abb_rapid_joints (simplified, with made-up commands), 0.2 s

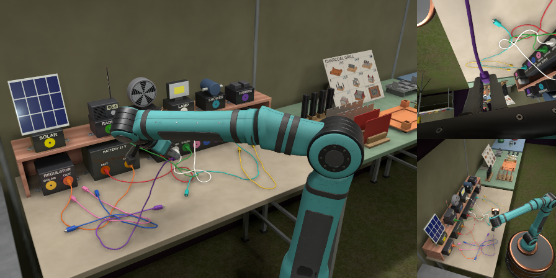R joints -54 -11 108 -41 103 114, 419 254 232, 34 -62 -70, 88 48 0, 12. Base. Camera -638 446 819, 86 -25 -45, -28 -96 -1
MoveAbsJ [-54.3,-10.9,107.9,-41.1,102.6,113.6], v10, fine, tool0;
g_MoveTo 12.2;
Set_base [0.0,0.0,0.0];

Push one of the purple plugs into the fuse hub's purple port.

MoveAbsJ [-51.5,-14.8,105.2,-44.9,99.9,100.4], v300, fine, tool0;
g_MoveTo 0.2;
Set_base [0.1,0.0,0.0];
